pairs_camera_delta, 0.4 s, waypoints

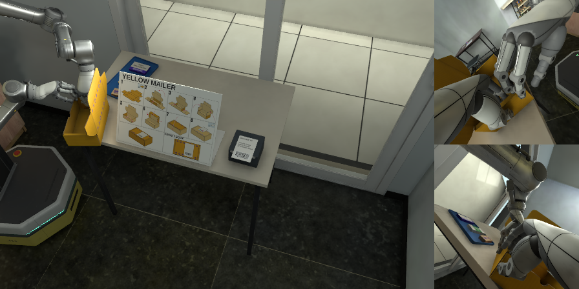R -632 -206 1727, 65 39 65, 75 -49 -45, 34, tips 15 27 135, 25 74 136, 7 81 135, -11 74 132. L -557 -193 1744, 9 53 85, 9 -85 52, 4, tips 18 -45 132, 26 -65 137, 5 -64 136, -12 -62 132. Base. Camera 2090, -1 -61 -79

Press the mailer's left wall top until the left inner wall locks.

R: position x=+3 y=+7 z=+8 rotation rx=-0.1 ry=-1.8 rz=+1.2 grip=-15 thumb thumb_x=+0 thumb_y=-2 thumb_z=+0 index index_x=+0 index_y=+2 index_z=+0 middle middle_x=+0 middle_y=-15 middle_z=+0 ring ring_x=+0 ring_y=+2 ring_z=+0 | L: position x=+0 y=+0 z=-2 rotation rx=+0.2 ry=+0.0 rz=+0.2 grip=-4 thumb thumb_x=-1 thumb_y=-26 thumb_z=-14 index index_x=-3 index_y=+14 index_z=-5 middle middle_x=+0 middle_y=+6 middle_z=-3 ring ring_x=+0 ring_y=+3 ring_z=-1 | base forward=+0 left=+0 turn_left=+0.0
